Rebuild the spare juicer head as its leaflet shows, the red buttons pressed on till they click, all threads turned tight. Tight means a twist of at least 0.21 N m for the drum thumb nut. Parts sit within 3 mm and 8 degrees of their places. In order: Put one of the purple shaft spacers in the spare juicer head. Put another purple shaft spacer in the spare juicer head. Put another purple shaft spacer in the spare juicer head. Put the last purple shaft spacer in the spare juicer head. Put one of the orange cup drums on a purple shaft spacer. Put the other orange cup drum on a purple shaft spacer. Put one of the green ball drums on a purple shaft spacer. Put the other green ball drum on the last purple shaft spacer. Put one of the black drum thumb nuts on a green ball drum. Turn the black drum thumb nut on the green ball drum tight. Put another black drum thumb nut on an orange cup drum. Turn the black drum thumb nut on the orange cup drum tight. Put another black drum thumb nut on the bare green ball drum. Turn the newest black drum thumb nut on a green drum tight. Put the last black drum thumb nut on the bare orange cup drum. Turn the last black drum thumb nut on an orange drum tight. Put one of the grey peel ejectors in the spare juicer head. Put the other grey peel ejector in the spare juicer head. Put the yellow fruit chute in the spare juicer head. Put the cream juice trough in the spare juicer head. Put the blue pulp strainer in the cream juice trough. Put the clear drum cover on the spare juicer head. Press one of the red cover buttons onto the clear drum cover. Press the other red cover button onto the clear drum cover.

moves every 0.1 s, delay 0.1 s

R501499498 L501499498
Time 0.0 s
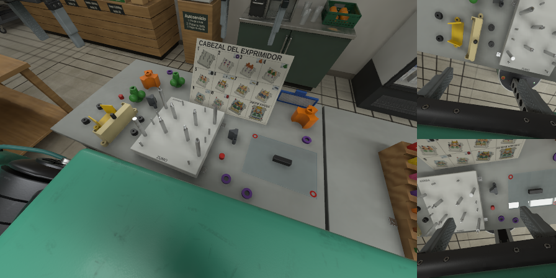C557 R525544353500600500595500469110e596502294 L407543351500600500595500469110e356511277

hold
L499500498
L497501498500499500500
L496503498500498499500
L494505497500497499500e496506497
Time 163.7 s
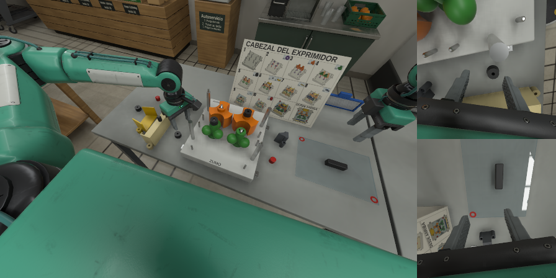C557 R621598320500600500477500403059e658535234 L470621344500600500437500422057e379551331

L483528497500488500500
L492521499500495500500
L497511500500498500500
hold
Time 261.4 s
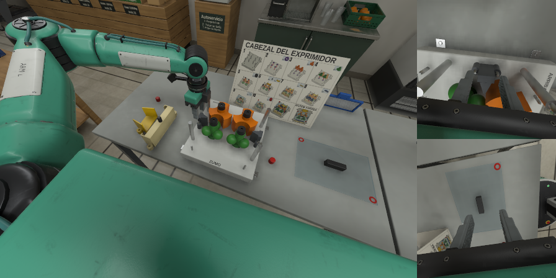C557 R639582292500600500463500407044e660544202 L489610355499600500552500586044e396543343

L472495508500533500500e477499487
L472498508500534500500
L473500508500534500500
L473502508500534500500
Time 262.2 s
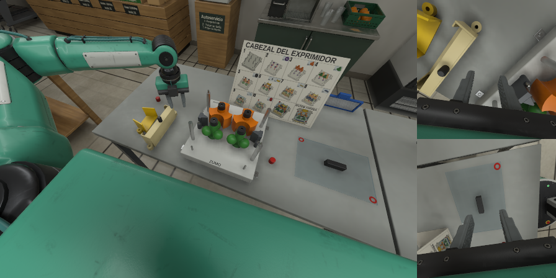C557 R639582292500600500463500407044e660544202 L465609363500600500600500502038e377546330

L473505508500535500497e484504486
Re500498501 L473506508500535500500
L473506508500534501500
L473506508500534501500
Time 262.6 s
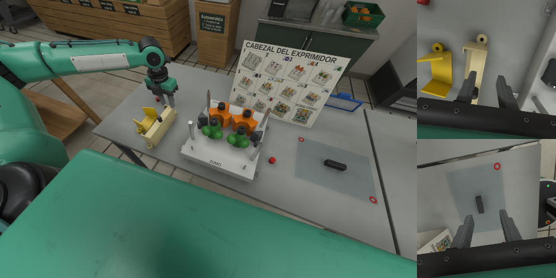C557 R639582292500600500462500407044e660543202 L454612367500600500588500452035e371547324

L473507508500534500500
L473507508500534500500
L473507508501534500497
L473507508501534500500
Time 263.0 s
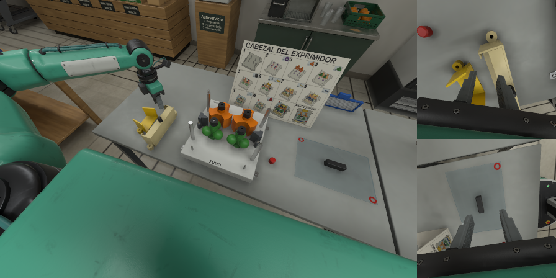C557 R639582292500600500463500407044e660543202 L442616370500600500552500415035e365550318

L473507508500533500500
L475507507500532500500
L479506506501527500500e495500492
L484505504501520500500e496497494
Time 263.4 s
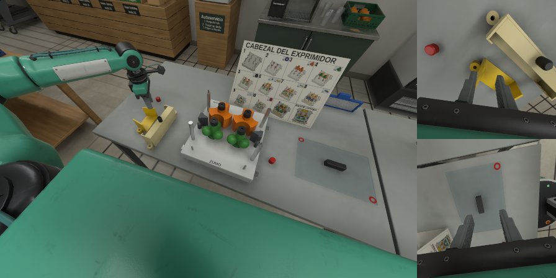C557 R639582292500600500463500407044e660543202 L431619374500600500506500400032e361551313

L490502502500512500500e499498498
L496501500500505500500e501500501
Le501502502
L500499499
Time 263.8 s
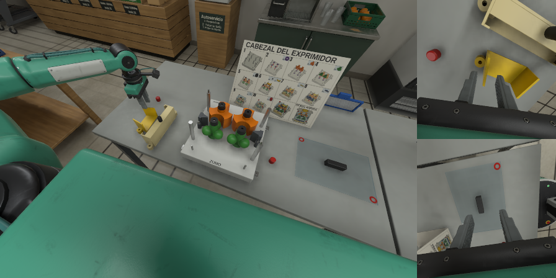C557 R639582292500600500463500407044e660543202 L428620375500600500491500400032e361551312

hold
hold
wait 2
L501499499
hold
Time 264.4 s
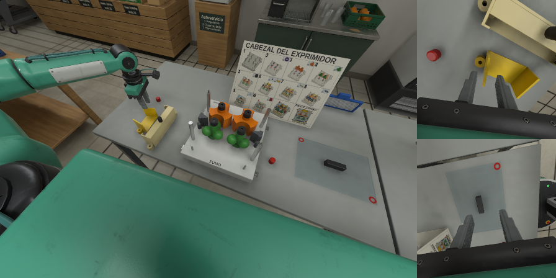C557 R639582292500600500463500407044e660543202 L428620375500600500491500400032e361551312

hold
hold
L500506500
L500513500
L499519499
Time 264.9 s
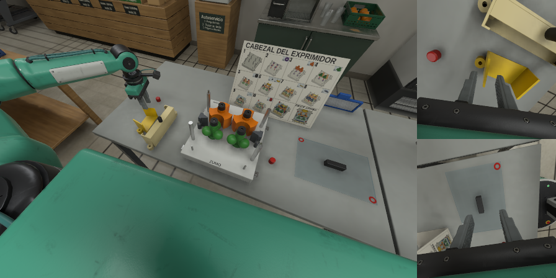C557 R639582292500600500463500407044e660543202 L428622375500600500491500400032e361552312

L499522499
L499518499
L500511499
L500505499
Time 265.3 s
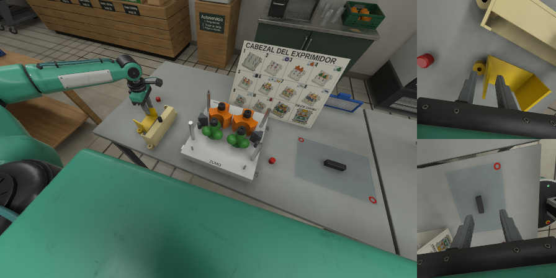C557 R639582292500600500463500407044e660543202 L428631375500600500491500400032e362554313

hold
hold
L500499499500499500468
hold
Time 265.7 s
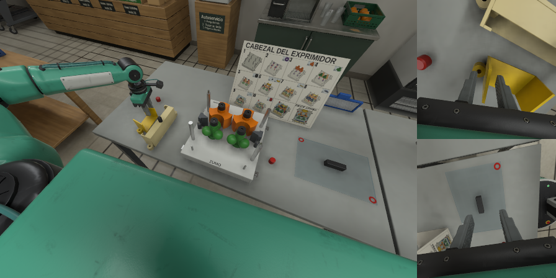C557 R639582292500600500463500407044e660543202 L428632375500600500491500400032e362554313

hold
hold
hold
hold
L500490499
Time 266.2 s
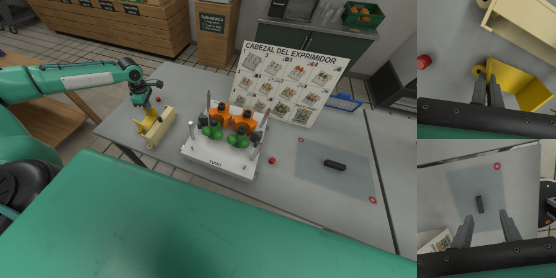C557 R639582292500600500463500407044e660543202 L428632375500600500492500400004e362554313

L501478500
L504465500500498500500
L510456500500496500500
L517452499500492500500e508486509
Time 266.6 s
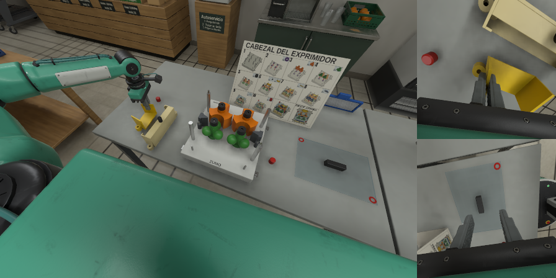C557 R639582292500600500463500407044e661543202 L429621376500600501494501400004e362552313

L524453500500489500500
L530455501500487500500
L535459500499485500500
L538464500499483500500
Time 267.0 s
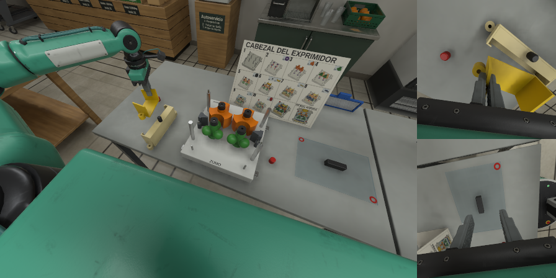C557 R639582292500600500463500407044e660543202 L441600376500600501511501401004e368545320

L541467501500481500500
L544470500500480500500
L547472500500479500500e535480527
L549476501500478500500e538479526
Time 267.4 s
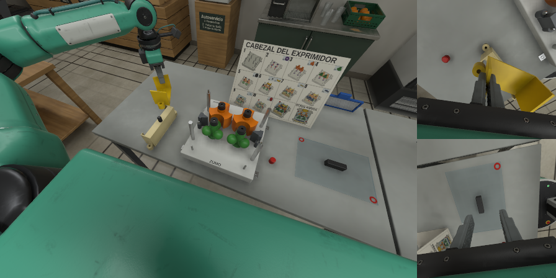C557 R639582292500600500463500407044e660543202 L459586376500600500540500408004e381537332

L549480501501478500500e539482524
L549485500500478500500e541486523
L549487501500478499500e542487521
L550491501500477499500e544488519
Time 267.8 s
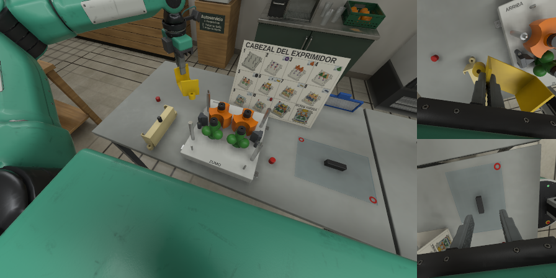C557 R639582292500600500463500407044e660543202 L481579377499600500568501426004e398530341

L550495501501477499500e545490517
L549501500501477500500e545493515
L548507500500478500500e546497514
L547515500500479499500e545501512
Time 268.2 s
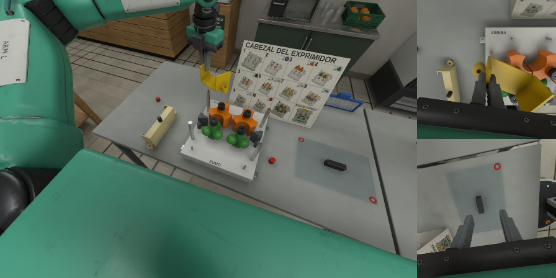C557 R639582292500600500463500407044e660543202 L503578378499600500589501454004e418527348

L544523501501480499500
L536534501501483499500
L527542500500487499500
L515547499500492500500
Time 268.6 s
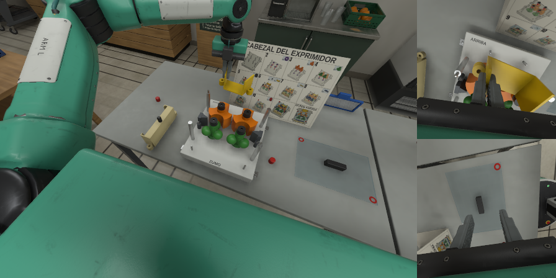C557 R639582292500600500462500407044e660543202 L521590378499600501598501480004e433532352

L505546499500496500500e511521505
L500537499
L498526499
L498513499
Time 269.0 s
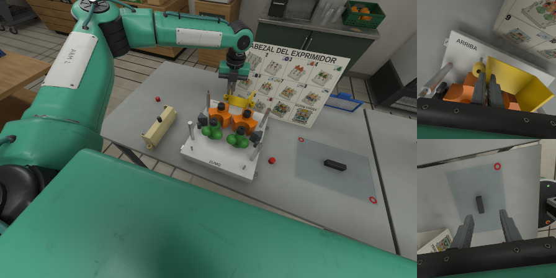C557 R639582292500600500463500407044e660543202 L524608378499600500599501486004e436539354

hold
hold
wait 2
L498499500
L497499500
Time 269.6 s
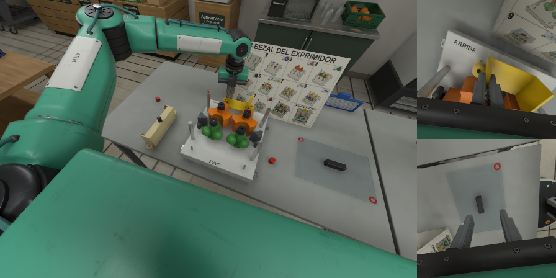C557 R639582292500600500463500407044e660543202 L524610378499600500599501486004e436540354

hold
hold
hold
L500503499500500499500
L501508499500500498500
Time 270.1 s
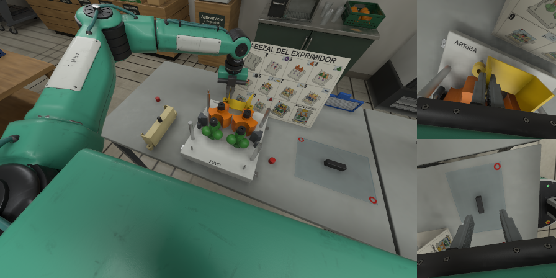C557 R639582292500600500463500407044e660543202 L524611379499600500599501486004e435541354

L500513499
L499516499
L499517499
L499513499
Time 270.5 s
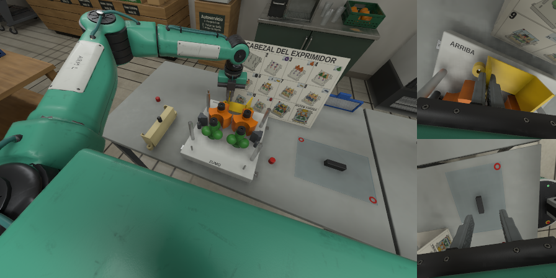C557 R639582292500600500463500407044e660543202 L524617378500600500599500486004e436545354

L499507499
hold
L499500499
hold
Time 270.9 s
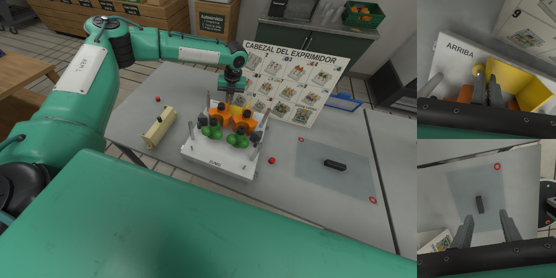C557 R639582292500600500463500407044e660543202 L524620379500600501599500486004e436546354

L499500499500500500514
hold
hold
hold
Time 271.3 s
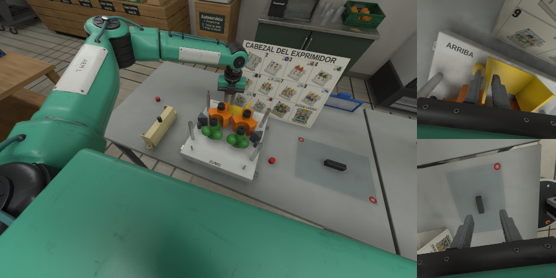C557 R639582292500600500463500407044e660543202 L524620378500600501599500486018e436546354

hold
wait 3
L499498499e503497500
L499489499e500492499
L498478499e500489499
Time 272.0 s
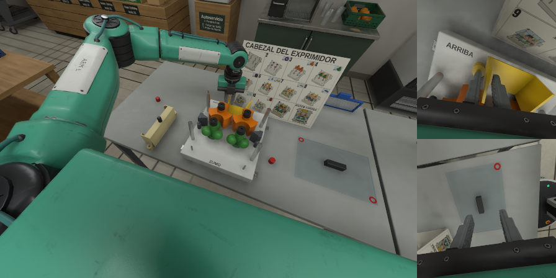C557 R639582292500600500463500407044e660543202 L524618378500600501599500486018e436544354

L496465499500499500500e497484498
L493456496500497500500e493481497
L482456489500491500500e482479495
L470463481500484500500e469479492
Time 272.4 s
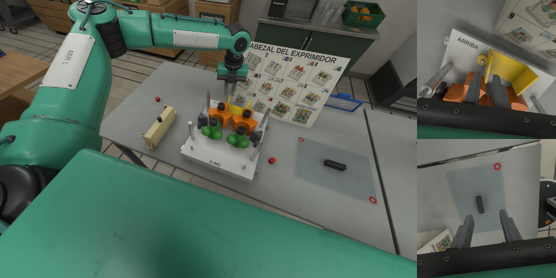C557 R639582292500600500463500407044e660543202 L521602376500600501600500492018e430535352

L460475476500479500500e460485490
L454487474499475500506e455491488
L451497476499474500500e453497486
L450503478500474500515e451500483
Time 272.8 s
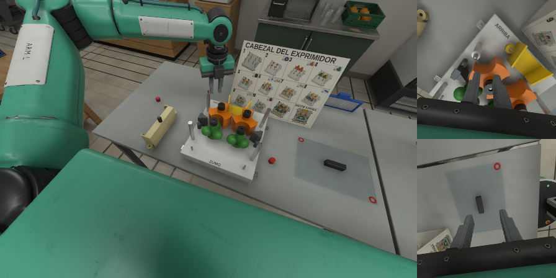C557 R639582292500600500463500407044e660543202 L503595366501600501596499527024e411530347

L448508479500473500500e452504481
L448511481499473500510e453508479
L447514483499473500500e453511476
L448515486499474500500e456513474
